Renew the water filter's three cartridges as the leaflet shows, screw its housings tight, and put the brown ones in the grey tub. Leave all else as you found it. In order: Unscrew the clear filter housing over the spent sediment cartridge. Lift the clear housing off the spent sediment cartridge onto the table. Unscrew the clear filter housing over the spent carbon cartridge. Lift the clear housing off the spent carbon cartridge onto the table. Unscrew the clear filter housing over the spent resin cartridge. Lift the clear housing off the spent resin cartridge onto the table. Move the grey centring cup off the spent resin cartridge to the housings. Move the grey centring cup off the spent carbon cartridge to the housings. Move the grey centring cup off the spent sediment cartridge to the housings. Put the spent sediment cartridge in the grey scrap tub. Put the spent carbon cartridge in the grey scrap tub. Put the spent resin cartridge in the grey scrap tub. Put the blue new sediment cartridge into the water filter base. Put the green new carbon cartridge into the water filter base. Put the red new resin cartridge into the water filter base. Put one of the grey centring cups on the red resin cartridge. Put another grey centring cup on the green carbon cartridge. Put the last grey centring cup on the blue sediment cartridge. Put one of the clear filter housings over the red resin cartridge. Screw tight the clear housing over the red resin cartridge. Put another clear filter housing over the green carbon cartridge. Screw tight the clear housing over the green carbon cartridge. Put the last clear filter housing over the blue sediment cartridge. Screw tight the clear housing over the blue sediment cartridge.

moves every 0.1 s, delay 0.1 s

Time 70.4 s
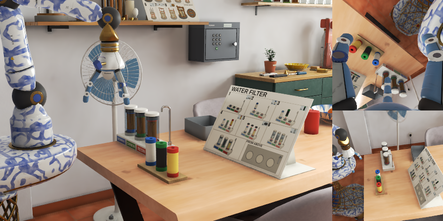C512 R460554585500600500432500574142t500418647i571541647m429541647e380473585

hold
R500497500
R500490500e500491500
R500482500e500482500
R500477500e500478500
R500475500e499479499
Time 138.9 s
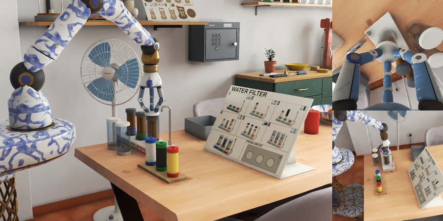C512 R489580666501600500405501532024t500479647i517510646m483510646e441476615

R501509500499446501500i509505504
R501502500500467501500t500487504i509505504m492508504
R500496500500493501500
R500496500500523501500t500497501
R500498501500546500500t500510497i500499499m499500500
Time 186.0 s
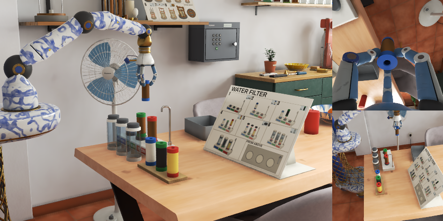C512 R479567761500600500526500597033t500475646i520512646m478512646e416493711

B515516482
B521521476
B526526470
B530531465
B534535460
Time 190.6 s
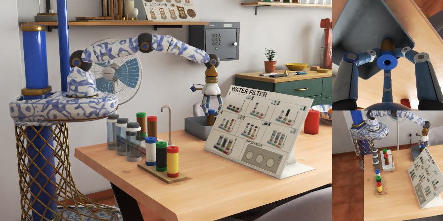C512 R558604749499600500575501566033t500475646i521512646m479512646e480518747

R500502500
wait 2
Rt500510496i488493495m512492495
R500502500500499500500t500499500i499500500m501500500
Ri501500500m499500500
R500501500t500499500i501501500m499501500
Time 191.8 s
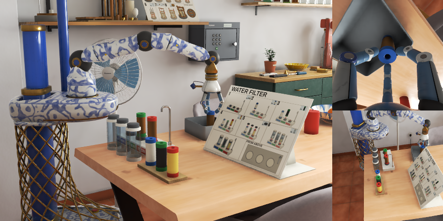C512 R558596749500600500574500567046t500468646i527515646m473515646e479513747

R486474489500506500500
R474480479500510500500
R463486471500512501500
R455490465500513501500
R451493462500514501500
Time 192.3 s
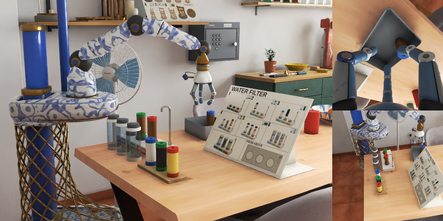C512 R542586736500600499585500552050t500467646i528516646m472516646e467492739

R450493461501515501500
R450494461501515501500
R450494461500515501500
R450494461500515501500
R450494461500515501500e468481488
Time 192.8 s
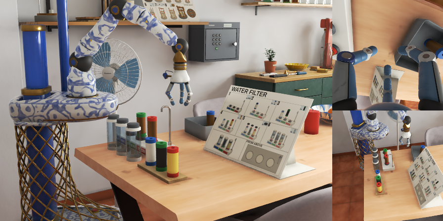C512 R515583715501600500597500525050t500467646i529516646m472516646e448476733

R451494460500515501500
R451494461501515501500
R451494462501515501500
R453495463500514501500
R457496466500513501500
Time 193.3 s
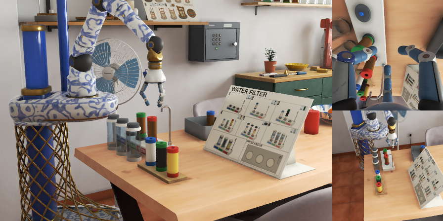C512 R488580694500600500600500497050t500467646i529516646m472516646e432468728

R466500474500510501500
R476503481500507501500
R487503490499504501500
R496501497
R500500500500500500500
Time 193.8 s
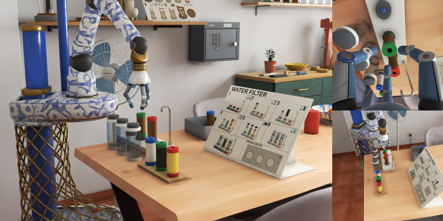C512 R476580685500600500599500486050t500467646i529516646m472516646e428467727

hold
hold
R503509501
R505518502
R504521501
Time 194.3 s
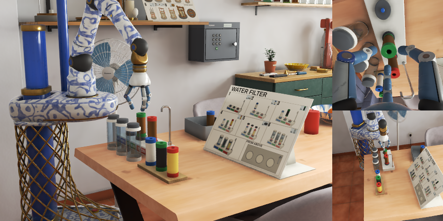C512 R478584685500600500599500486050t500467646i529516646m472516646e430469725

R501521500
R499517500
R500511500
R500506501
hold
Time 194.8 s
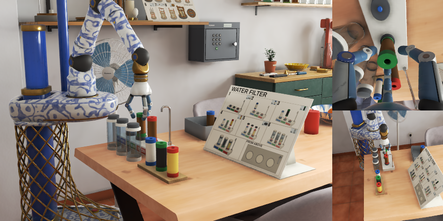C512 R478592685500600500599500486050t500467646i529516646m472516646e433472722

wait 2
Rt500504500i496498500m504498500
Rt500510500
Ri496498500m504498500
R500499500500499500500t500504500i496498500m504498500
Rt500498500i496498500m504498500
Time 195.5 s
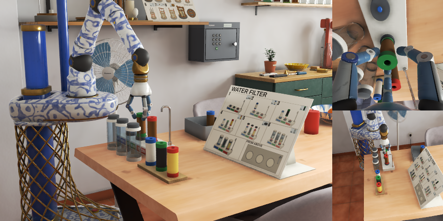C512 R478592685500600500599500486039t500475646i525514646m475515646e433472722

R500499500i496498500m499500500
R500492500t500509497i491494496m510494496
R500484500t500516495i484491492m517490492
R500477500500499500500t500516494i484491491m518490491
R502473502500498500500t500516493i482489490m520488490
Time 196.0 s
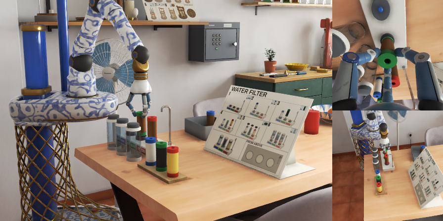C512 R478587685500600500599500487033t500476646i521512646m478513646e430469724

R509475509500495500500t500517493i481488490m521487489
R518480518500492500500t500518492i480488489m522486488
R529487528500489500500t500519491i478487487m524486486
R537493537500487500500t500520490i477486486m525485485
R542497542500486500500t500520491i477487487m524485486
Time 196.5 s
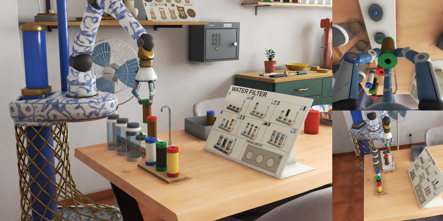C512 R488577695500600500600500501033t500476646i520512645m478513646e432467731

R543499544500486500500t500519491i478487487m523485487
R543500544500486500500
R543500544500485500500
R543499543501485500500
R543499544501486499500
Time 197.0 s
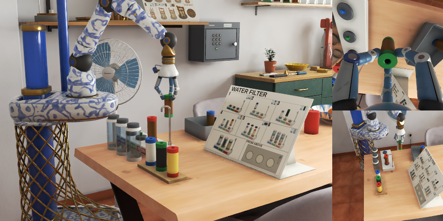C512 R512576719499600499596501529032t500477646i520512645m478513646e445473736

R543499544500485499500
R542500543500485499500
R537504538500487499500
R531508532500489499500
R521513521500492499500
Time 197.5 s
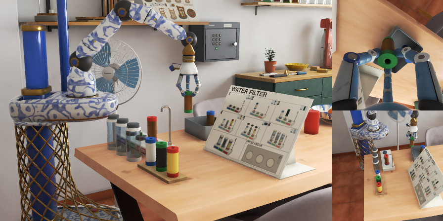C512 R534577742499600500585501553032t500477646i520512645m478513646e460484742

R511516512500494499500
R504511504
R501503501
Ri478488488m523486487
hold
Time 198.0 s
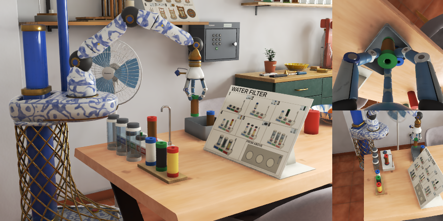C512 R538583747500600499581500559032t500477646i520512645m478513646e464487743

hold
hold
R500513500
R500526500501500500500
R500533499
R500532499e509515494
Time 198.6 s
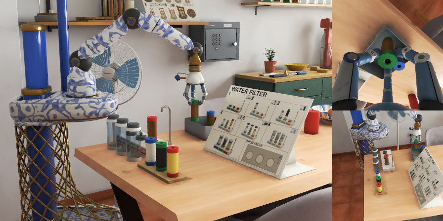C512 R538592747500600500581500559032t500477646i520512645m478513646e467491742

R500526500
R500519500
R499514501
R500510500
R500505500
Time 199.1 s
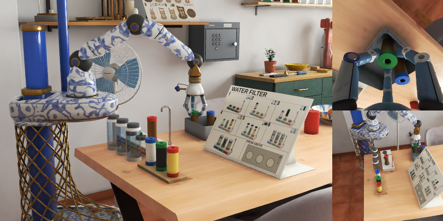C512 R538603747500600500581500559032t500477646i520513645m478514646e470496741

hold
Rt500520490i477487487m524485486
R499502499
Rt500515493i482490491m519488491
R500502499500499500500t500505499i494496498m507496498
Rt500499500i501500500m499500500
Rt500498500i501500500m499500500
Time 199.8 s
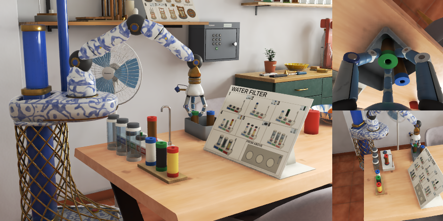C512 R538603747500600500580499560034t500476646i521513646m477514646e470496741

R499501499t500498500i501500500m499500500
R499495499500499500500t500498500i501501500m498501500
R500486500t500494500i504502500m496502500
R500477500500501500500t500494500i506503500m495502500
R498471498500502501500i505502500m497501500
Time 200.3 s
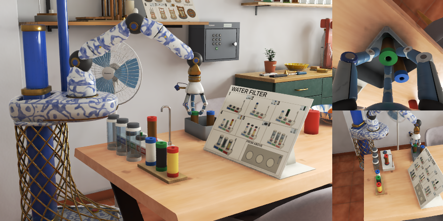C512 R538597747501600500580499560045t500470646i525515646m473516646e468493741

R493470489500505501500t500497501
R486473477500508500500
R477478463500511500500
R471482452500514500500
R467485447500515501500
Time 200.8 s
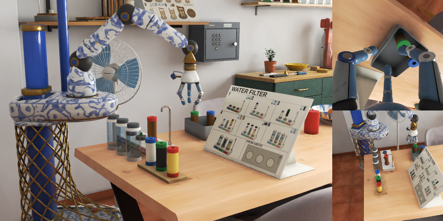C512 R529584731501600500589499545050t500467647i528517646m472517646e457482736

R467486446500515501500
R467486446500515501500i500500501
R466486445500515501500
R467487446500515500500
R467487446500515500500
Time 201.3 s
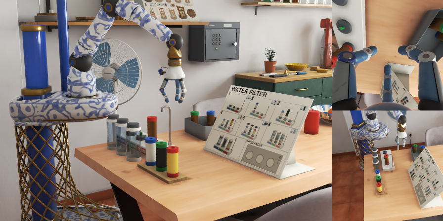C512 R510576701501600500598499517050t500467647i529517647m472516646e443475728

R466486446500515501500
R466487446500515501500
R469489449500514500500
R472494453500513500500
R479504465499511501500
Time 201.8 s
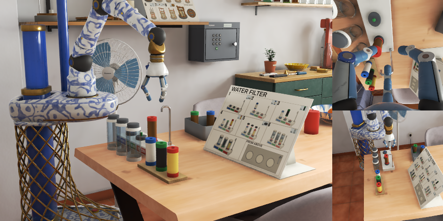C512 R493570672501600501599499490050t500467647i529517647m472516646e435474720

R486513477499508501500
R493521489499504500500
R498525497
R500516500500500500500
R501505501
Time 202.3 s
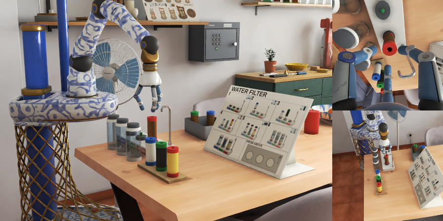C512 R489580666500600500598500482050t500467647i528517647m472516646e436478715

hold
hold
R502509501e501504495
R504519501499501500500
R503522500
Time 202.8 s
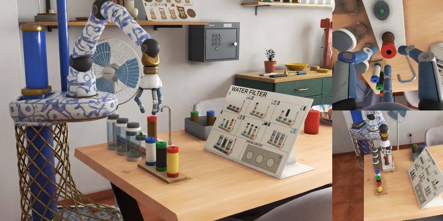C512 R490584666500600500598500482050t500467647i528517647m472516646e437480713

R501521501
R500516500500500500500
R500512499
R500506500
hold
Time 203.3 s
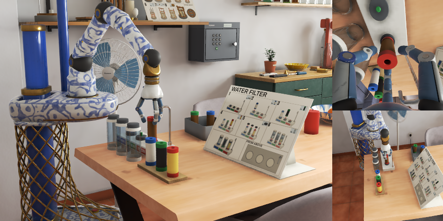C512 R490592666500600500598500481050t500467647i528517647m472516646e440483711

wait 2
Rt500503500i497498500m502499501
Rt500505500i495497500m503498501
R500499500500499500500t500505500m504498500
Rt500505500i495497500m505497500
Rt500505500i496497500m505497500
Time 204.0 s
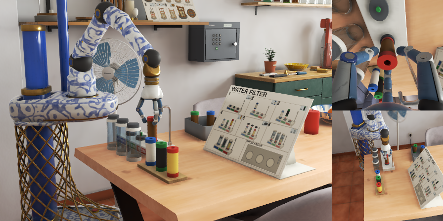C512 R490592667500600500598500482041t500472647i524514647m475515647e440483711

R500499500500499500500t500503499i496497498m504497498
R500493500t500512495i485491493m515491493
R500484500t500516493i480489489m520488489
R500474500t500514494i482491491m517490491
R500466500t500514494i482490491m518490491
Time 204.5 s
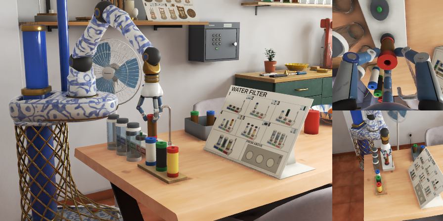C512 R490587666500600500599500483033t500475646i521512646m478513646e438481713

R500463501t500516493i480489490m520489490
R502464503501498500500t500519492i478486488m523487488
R511472512501494500500t500520491i477486486m524486487
R521483522500491501500
R532494532500488501500i477486487m523486487
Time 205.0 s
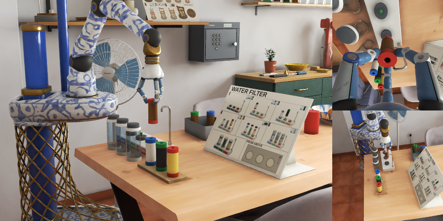C512 R493570670500600500599500489032t500475646i520512646m479513646e436476719

R539501540500486500500t500519491
R542504543500486500500
R542505543500485500500
R541505543500485499500
R541505544500485499500
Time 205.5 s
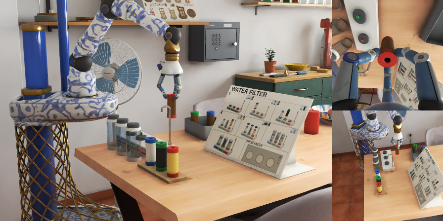C512 R515571692500600500599501516032t500475646i520512646m479512646e448479725

R542505544500485500500
R542506543500485500500
R542506543500485499500
R541506543500485499500
R538509540500486499500
